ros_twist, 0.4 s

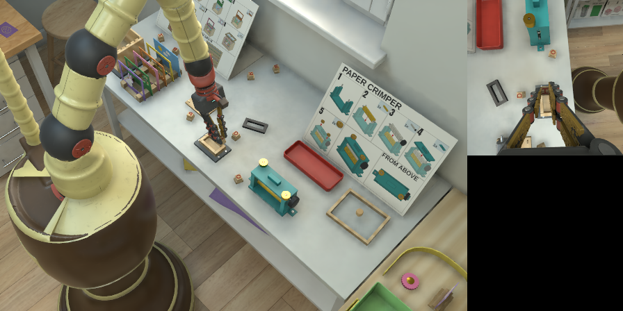R 475 2 852, 4 -30 -95, -99 -13 0, 17. Camera -84 -877 2254, 32 46 -83, 82 -57 0

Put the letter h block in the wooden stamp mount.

twist: {linear: {x: -0.009, y: 0.045, z: -0.037}, angular: {x: 0.00, y: 0.00, z: 0.07}}
gripper: {position: 0.000}
